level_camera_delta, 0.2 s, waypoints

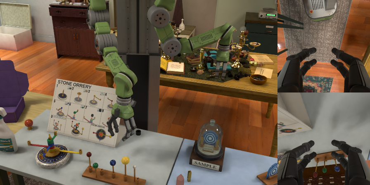R -77 727 1005, -10 99 -10, 85 3 -53, 45, tips 18 -32 147, 18 29 147, -18 29 147, -18 -29 147. L 467 653 1480, 0 100 0, 26 0 97, 40, tips 18 28 147, 18 -28 147, -18 -28 147, -18 28 146. Base. Camera 847, 0 46 89, 100 0 0

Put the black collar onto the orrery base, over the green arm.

R549514521500503499491t500503499i500495499m500494499r500506499 L500500500500500500499i500499499m500499499r500500500 B500500500
